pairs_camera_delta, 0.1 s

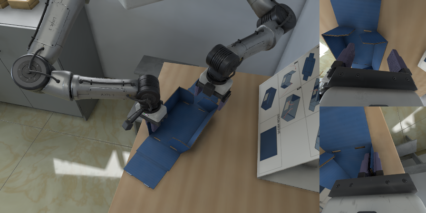R -22 66 860, 8 67 74, -81 -39 44, 8. L 176 -31 841, -5 60 80, 77 53 -36, 85. Camera 733, -4 -65 -76

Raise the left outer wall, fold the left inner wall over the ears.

R: position x=-1 y=+1 z=+3 rotation rx=+0.2 ry=-0.3 rz=+0.2 grip=-8 | L: position x=+7 y=-26 z=+12 rotation rx=-0.7 ry=+8.4 rz=+9.9 grip=+9
